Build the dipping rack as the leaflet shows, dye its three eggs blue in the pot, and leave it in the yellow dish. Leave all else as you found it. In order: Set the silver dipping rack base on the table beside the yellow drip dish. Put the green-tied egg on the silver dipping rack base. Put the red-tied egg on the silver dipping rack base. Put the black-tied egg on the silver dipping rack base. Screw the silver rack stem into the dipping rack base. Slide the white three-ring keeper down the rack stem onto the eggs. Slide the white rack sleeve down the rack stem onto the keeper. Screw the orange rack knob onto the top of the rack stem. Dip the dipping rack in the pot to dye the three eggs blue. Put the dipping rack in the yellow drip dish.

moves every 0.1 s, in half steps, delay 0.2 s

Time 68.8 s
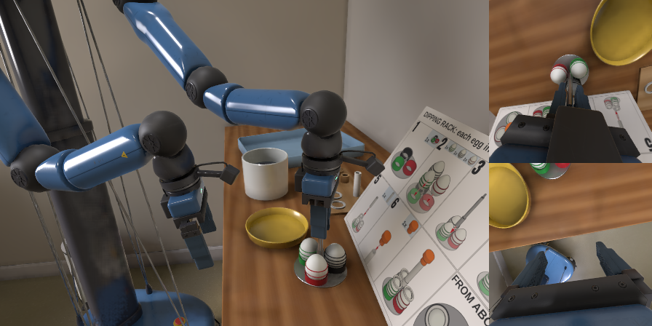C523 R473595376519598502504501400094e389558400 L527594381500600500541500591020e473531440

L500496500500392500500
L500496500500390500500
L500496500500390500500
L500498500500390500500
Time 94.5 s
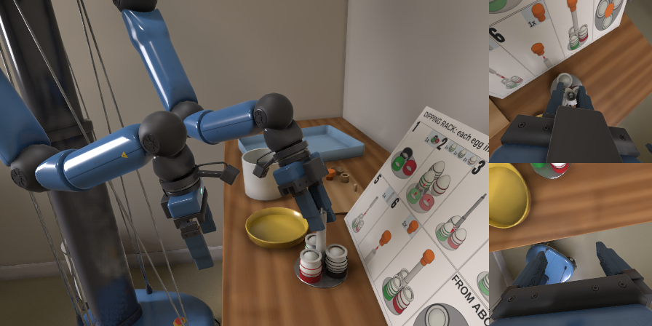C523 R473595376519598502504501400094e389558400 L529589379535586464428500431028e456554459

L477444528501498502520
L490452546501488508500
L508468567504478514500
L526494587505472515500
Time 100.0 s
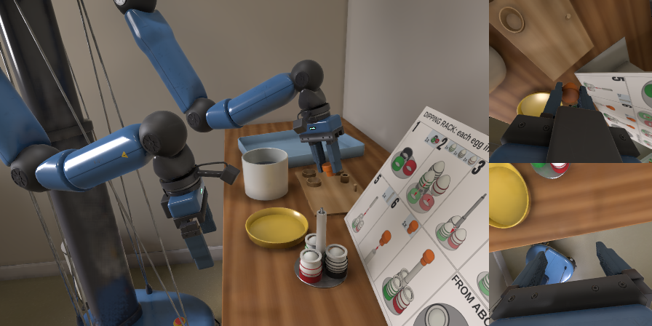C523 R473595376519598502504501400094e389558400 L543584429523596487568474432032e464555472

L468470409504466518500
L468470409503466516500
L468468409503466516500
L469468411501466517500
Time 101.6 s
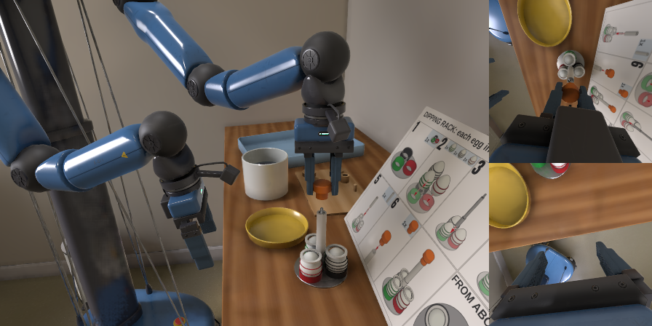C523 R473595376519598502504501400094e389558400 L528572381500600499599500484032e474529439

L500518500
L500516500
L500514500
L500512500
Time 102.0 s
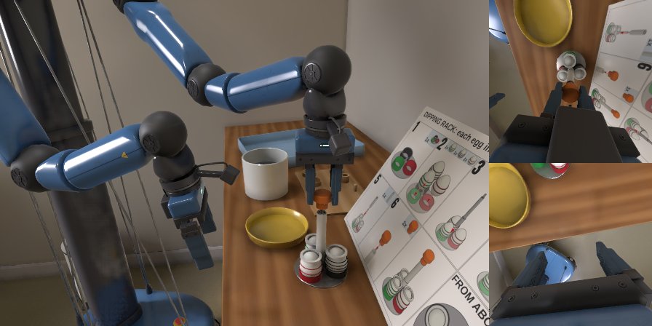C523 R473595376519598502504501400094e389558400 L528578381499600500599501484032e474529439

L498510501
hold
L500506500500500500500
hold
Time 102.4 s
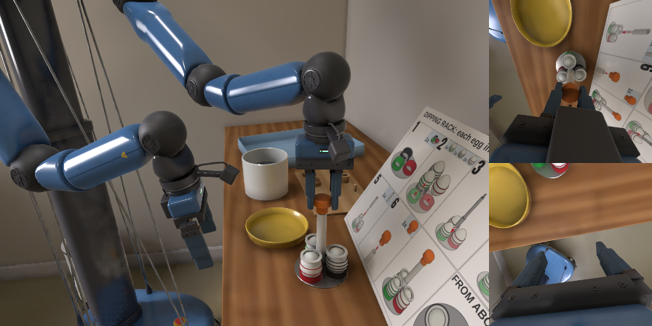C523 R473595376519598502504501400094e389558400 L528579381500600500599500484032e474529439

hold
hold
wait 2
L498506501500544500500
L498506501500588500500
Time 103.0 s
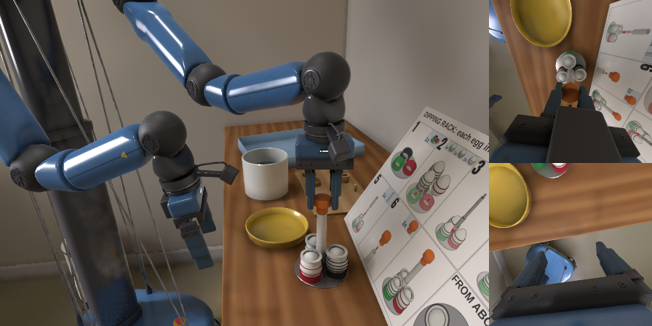C523 R473595376519598502504501400094e389558400 L528579380500600500599500484032e474529439

L500506500500602500500
L500506500500604500500
L500506500500604500500
L500506500500604500500
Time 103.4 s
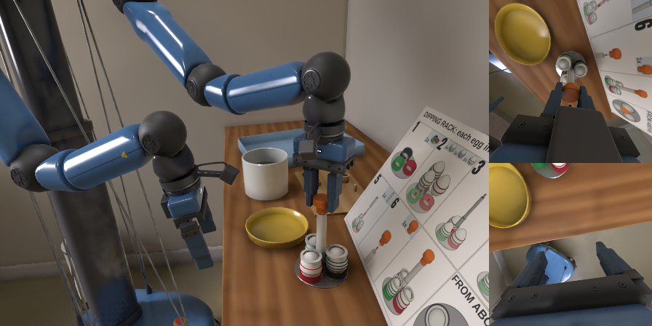C523 R473595376519598502504501400094e389558400 L528579380500600500572500431032e474529439

L500506500500604500500
L500506500500604500500
L498506501500604500500
L498506501500604500500
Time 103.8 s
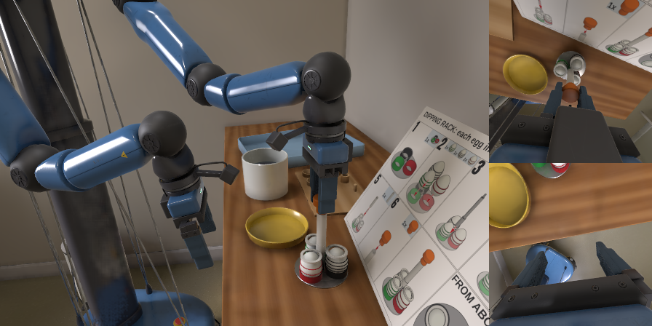C523 R473595376519598502504501400094e389558400 L528579380500600500503500400032e474529439

L500506500500604500500
L500506500500606500500
L500506500500606500500
L500506500500604500500
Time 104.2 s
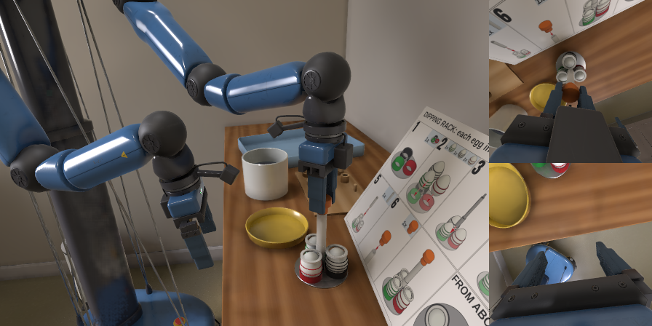C523 R473595376519598502504501400094e389558400 L528579380500600500432500427032e474529439

L500506500500604500500
L498506501500604500500
L498506501500604500500
L500506500500604500500
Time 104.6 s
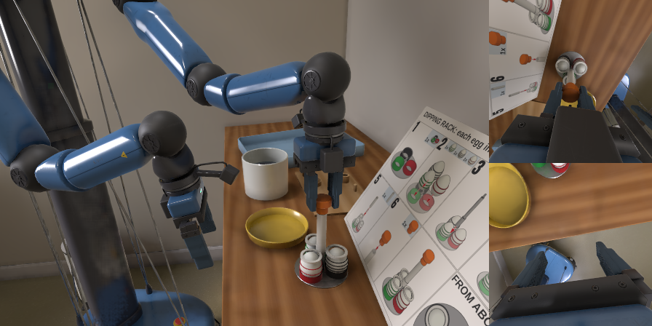C523 R473595376519598502504501400094e389558400 L528580380500600500400500496032e474529439

L500506500500604500500
L500506500500606500500
L500506500500606500500
L500506500500604500500
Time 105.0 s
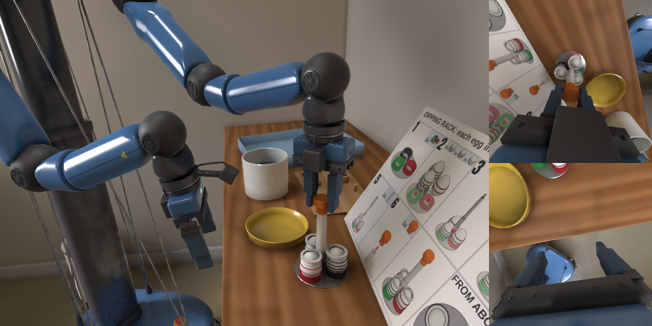C523 R473595376519598502504501400094e389558400 L528580380500600500426500568032e474529439

L500506500500604500500
L498506501500604500500
L498506501500604500500
L500506500500598500512
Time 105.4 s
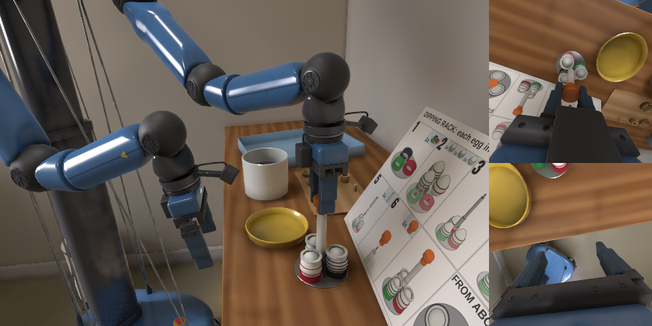C523 R473595376519598502504501400094e389558400 L528580380500600500496500600032e474529439

L500506500500568500500
L500506500500532500500
L500506500500512500500
hold
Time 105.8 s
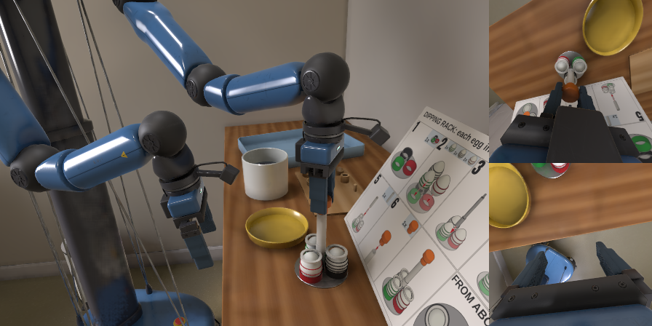C523 R473595376519598502504501400094e389558400 L528580380500600500552500586032e474529439

hold
hold
hold
hold
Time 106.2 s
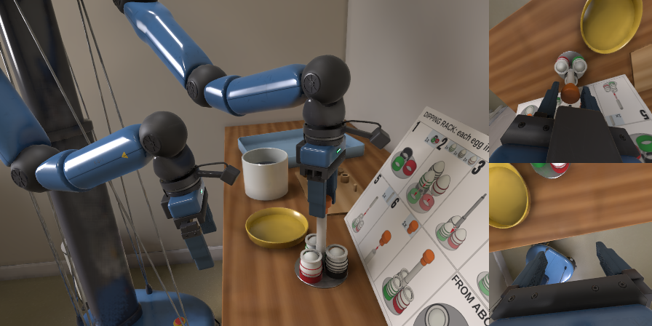C523 R473595376519598502504501400094e389558400 L528581380500600500554500584044e474530439

hold
L500500500500454500500
L500498500500410500500
L498496501500394500500
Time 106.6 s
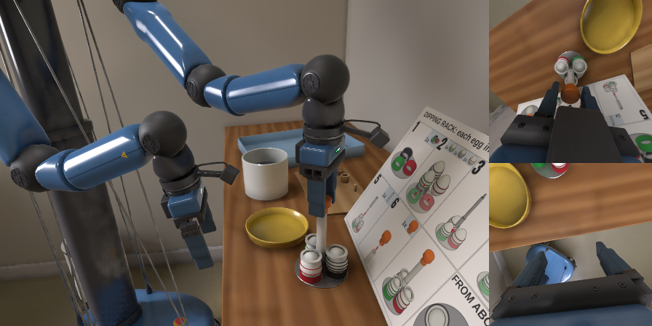C523 R473595376519598502504501400094e389558400 L528580380500600500550500586044e474530439

L498496501500392500500
L498498501500392500500
L500498500500392500500
L500498500500392500500
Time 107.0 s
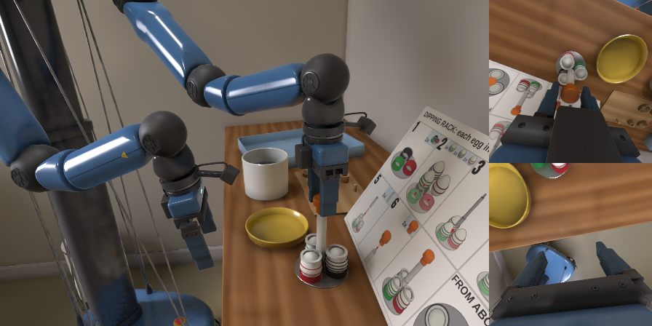C523 R473595376519598502504501400094e389558400 L528580380500600500473500596044e474530439

L501498502500394500500
L501498502500394500500
L500500500500392500500
L500500500500392500500
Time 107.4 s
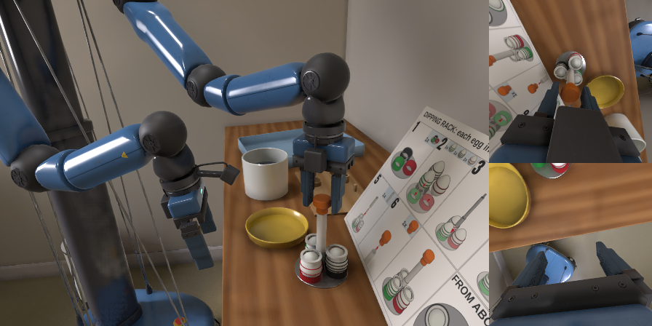C523 R473595376519598502504501400094e389558400 L528580381500600500412500547044e474530439

L498498501500392500500
L500498500500392500500
L500500500500392500500
L500500500500392500500
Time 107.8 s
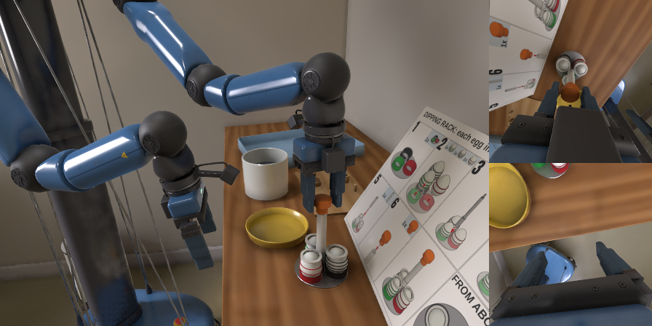C523 R473595376519598502504501400094e389558400 L528580381500600500405500467044e474529439

L498500501500392500500
L500498500500392500500
L500498500500394500500
L500500500500394500500
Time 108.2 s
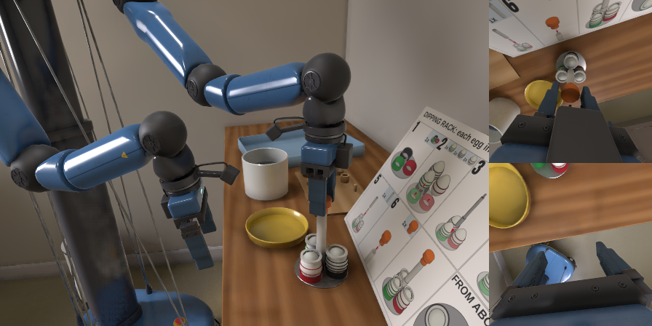C523 R473595376519598502504501400094e389558400 L528580381500600501459500409044e474529439

L498500501500392500500
L500498500499392498500
L500498500499392498500
L498500501500392500500
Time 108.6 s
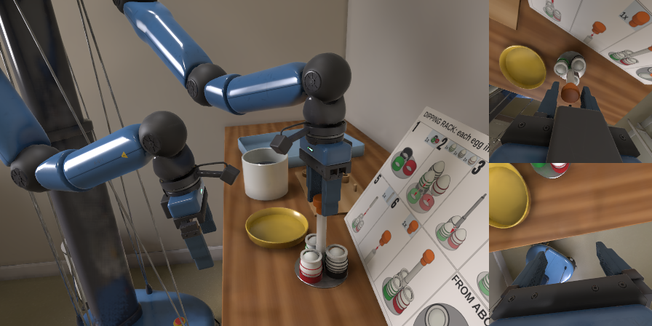C523 R473595376519598502504501400094e389558400 L528580381500600500538501408044e474529439

L498500501500392500500
L500500500500392500500
L500500500500394500500
L500500500500392500500
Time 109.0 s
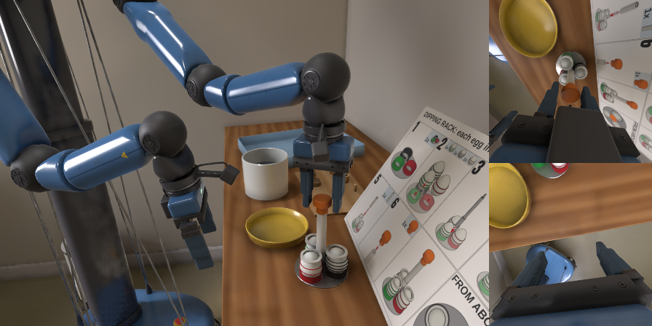C523 R473595376519598502504501400094e389558400 L528580381500600500594500465044e474529439

L500498500500398500481
L500498500500432500500
L500498500500468500500
hold
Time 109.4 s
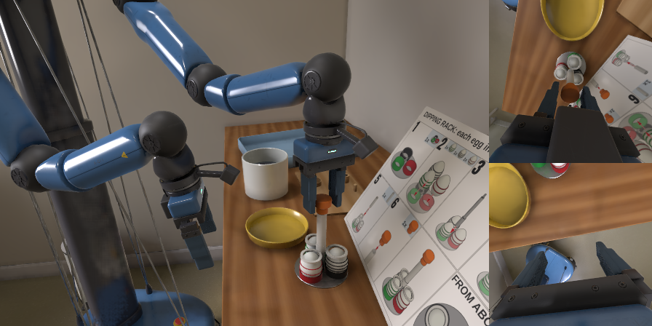C523 R473595376519598502504501400094e389558400 L528580380500600500592500539044e474529439

hold
hold
hold
L498500501500500500492
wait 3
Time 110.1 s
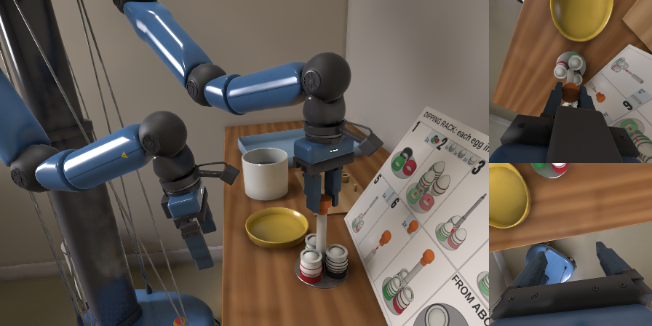C523 R473595376519598502504501400094e389558400 L528580380500600500589500546032e474529439

L500502500500544500500
L500502500500590500500
L500504500500606500500
L500506500498608501500
L500506500498608501500
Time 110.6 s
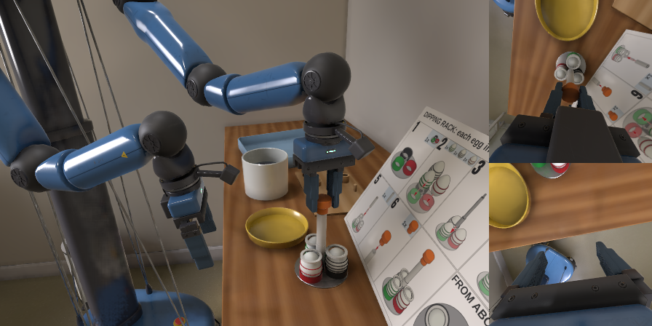C523 R473595376519598502504501400094e389558400 L528580380500600500599500515032e474529439

L500506500500608500500
L500506500500610500500
L500506500500610500500
L500506500500608500500
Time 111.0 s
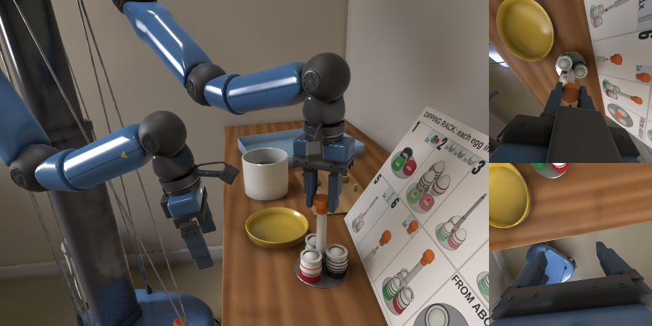C523 R473595376519598502504501400094e389558400 L528580380500600500579500439032e474529439

L500506500500608500500
L500506500500608500500
L500506500500608500500
L500506500500608500500
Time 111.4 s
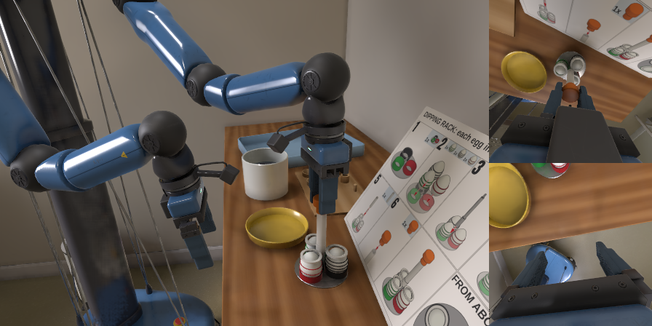C523 R473595376519598502504501400094e389558400 L528580380500600500509500400032e474529439

L500506500500608500500
L500506500500608500500
L500506500500608500500
L500506500500610500500
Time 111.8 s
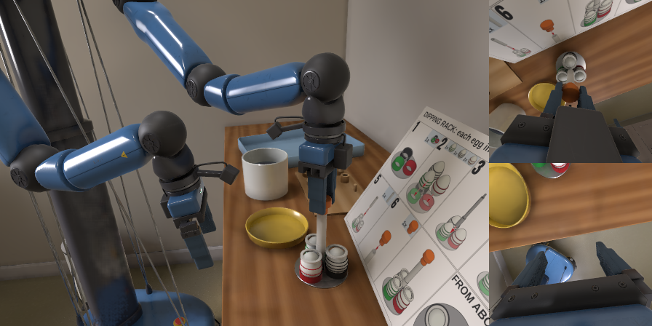C523 R473595376519598502504501400094e389558400 L528580380500600500434500425032e474529439

L500506500500610500500
L500506500500608500500
L500506500500608500500
L500506500500608500500
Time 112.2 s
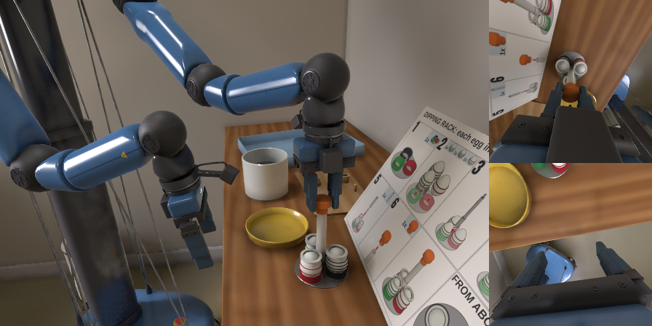C523 R473595376519598502504501400094e389558400 L528580380500600500400500498032e474529439

L500506500500608500500
L500508500500608500500
L500508500500608500500
L500508500500608500500
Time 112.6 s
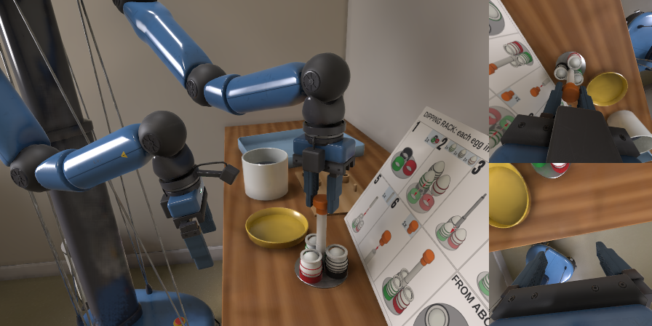C523 R473595376519598502504501400094e389558400 L528580380500600500429500571032e474529439

L500508500500608500500
L500508500500608500500
L500508500500602500512
L500508500500570500500
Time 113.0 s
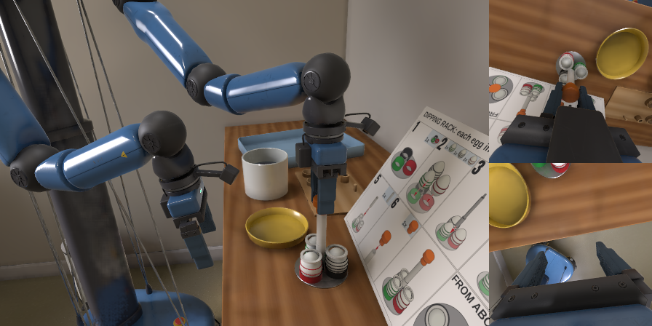C523 R473595376519598502504501400094e389558400 L528580380500600500503500600032e474529439

L500508500500534500500
hold
L500506500
hold
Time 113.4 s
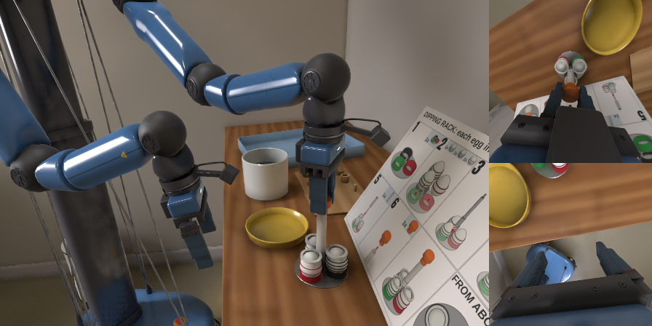C523 R473595376519598502504501400094e389558400 L528580380500600500553500585036e474529439

hold
hold
hold
hold
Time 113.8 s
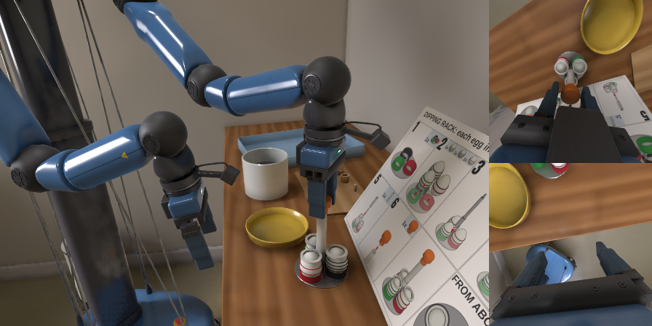C523 R473595376519598502504501400094e389558400 L528581380500600500554500584044e474530439

L500498500500456500500
L500496500500410500500
L500496500500394500500
L498496501500392500500
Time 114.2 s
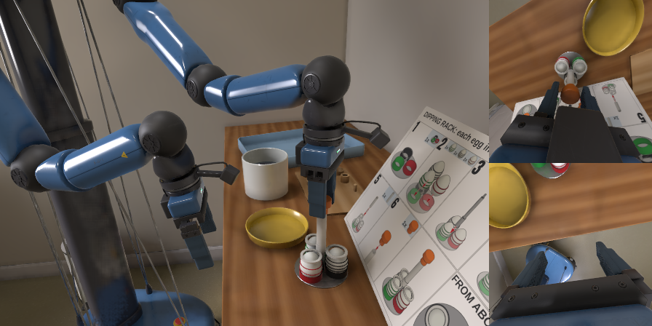C523 R473595376519598502504501400094e389558400 L528581380500600500542500591044e474530439

L499498503500392500500
L500498500500392500500
L500500500500392500500
L500500500500392500500
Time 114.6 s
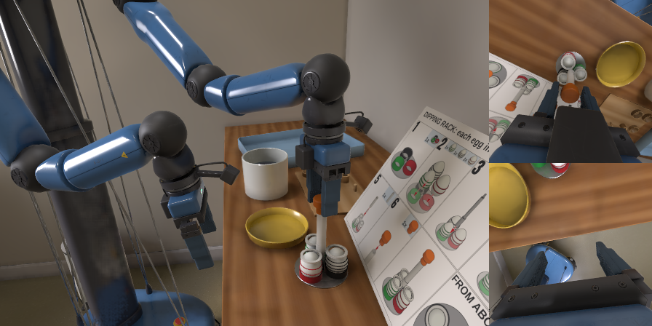C523 R473595376519598502504501400094e389558400 L528580381500600500464500593044e474530439

L500500500500392500500
L500498500500394500500
L498498501500394500500
L498500501500392500500
